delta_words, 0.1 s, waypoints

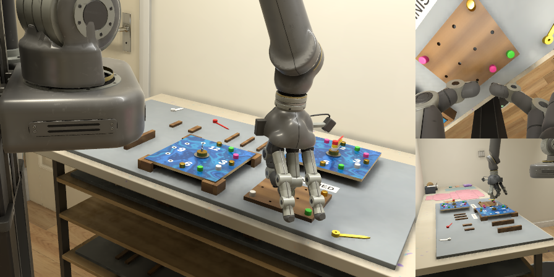R 172 428 832, 0 100 0, 22 0 -98, 14, tips 0 -20 158, 30 123 159, 0 18 160, -30 124 157. Base. Camera 487, 2 36 93, 100 -6 0

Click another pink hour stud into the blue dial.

R right 22 down 6 near 13 tipaway 0 close 1t500501499i500503497m500499500r500499501 B501500500
